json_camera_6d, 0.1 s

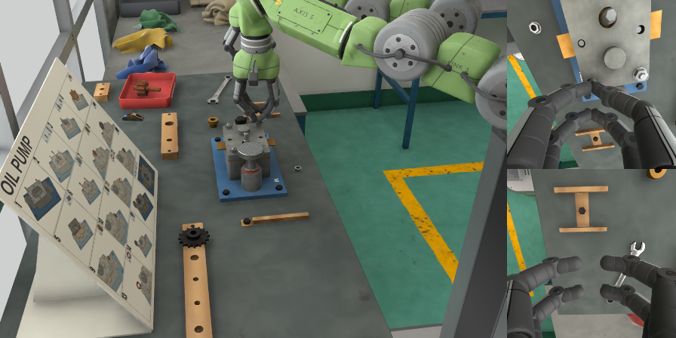R -10 -272 1339, 1 84 54, -99 8 -11, 18, tips 18 -17 131, 18 17 130, -18 17 130, -18 -17 130. L 9 -121 1135, 3 78 62, -99 -5 10, 0, tips 18 6 146, 18 -7 146, -18 -4 146, -18 5 146. Base. Camera 606, -2 -84 -54
{"right": {"position": [-0.010, -0.272, 1.339], "rotation": [0.135, 0.534, -0.835, -0.991, 0.085, -0.106], "gripper": 0.018, "thumb": [0.018, -0.017, 0.131], "index": [0.018, 0.017, 0.130], "middle": [-0.018, 0.017, 0.130], "ring": [-0.018, -0.017, 0.130]}, "left": {"position": [0.009, -0.121, 1.135], "rotation": [-0.109, 0.620, -0.777, -0.994, -0.048, 0.101], "gripper": 0.000, "thumb": [0.018, 0.006, 0.146], "index": [0.018, -0.007, 0.146], "middle": [-0.018, -0.004, 0.146], "ring": [-0.018, 0.005, 0.146]}, "base": [0.000, 0.000, 0.000]}

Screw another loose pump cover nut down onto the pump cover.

{"right": {"position": [-0.011, -0.272, 1.339], "rotation": [0.135, 0.534, -0.835, -0.991, 0.086, -0.105], "gripper": 0.018, "thumb": [0.018, -0.017, 0.131], "index": [0.018, 0.016, 0.130], "middle": [-0.018, 0.017, 0.131], "ring": [-0.018, -0.016, 0.131]}, "left": {"position": [0.016, -0.119, 1.135], "rotation": [-0.560, 0.536, -0.632, -0.825, -0.294, 0.482], "gripper": 0.000, "thumb": [0.018, -0.015, 0.134], "index": [0.018, 0.024, 0.127], "middle": [-0.018, 0.025, 0.127], "ring": [-0.018, -0.024, 0.127]}, "base": [0.000, 0.000, 0.000]}
